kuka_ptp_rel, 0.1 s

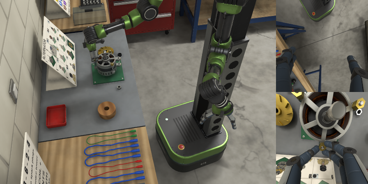R joints 1 25 57 -37 -81 -89, 610 -291 135, -1 6 -100, -5 100 6, 7, tips 0 -14 145, 12 14 146, -12 6 146. L joints 52 -14 124 -42 -106 -101, 199 481 256, 0 0 -100, -81 59 0, 126, tips 0 75 145, 12 -74 147, -12 -74 147. Torso joints 832. Base. Camera 798 1128 1439, -20 -62 -76, -94 34 -3

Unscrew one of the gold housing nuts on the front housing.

R: PTP_REL {A1 0.75, A2 -1.64, A3 2.43, A4 3.97, A5 6.06, A6 -12.18}
R: GRIP(0.0)
R: SET_index({index_x 0.0, index_y -0.9, index_z -0.7})
